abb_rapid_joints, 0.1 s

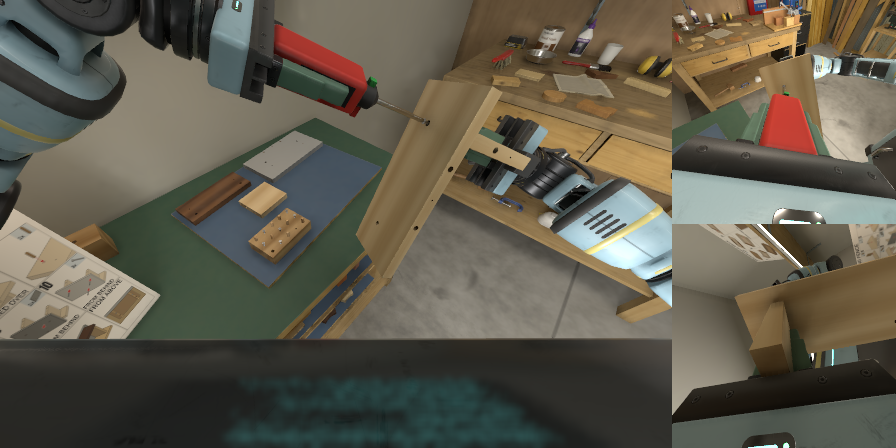R joints 55 54 -48 95 1 67 15, 427 -186 383, -14 89 43, -37 35 -86, 18. L joints 92 37 -52 114 99 -58 -12, 407 3 470, 18 -88 -43, -98 -10 -19, 42. Torso joints 512. Base. Head 0 50. Camera 97 0 583, 64 0 -77, 0 -100 0
T_ROB_R: MoveAbsJ [55.2,53.6,-47.6,95.4,0.8,67.2,14.5], vmax, fine, tool0;
T_ROB_R: g_MoveTo 17.6;
T_ROB_L: MoveAbsJ [92.0,36.7,-52.3,114.4,99.5,-58.3,-12.2], vmax, fine, tool0;
T_ROB_L: g_MoveTo 41.8;
Set_torso [512.3];
Set_base [0.0,0.0,0.0];
Set_head [-0.1,50.0];

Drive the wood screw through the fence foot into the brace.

T_ROB_R: MoveAbsJ [55.7,52.3,-47.9,96.4,1.1,66.6,15.1], vmax, fine, tool0;
T_ROB_R: g_MoveTo 0.0;
T_ROB_L: MoveAbsJ [91.3,35.3,-53.2,114.2,98.5,-57.3,-12.8], vmax, fine, tool0;
T_ROB_L: g_MoveTo 31.8;
Set_base [0.0,-0.2,0.0];
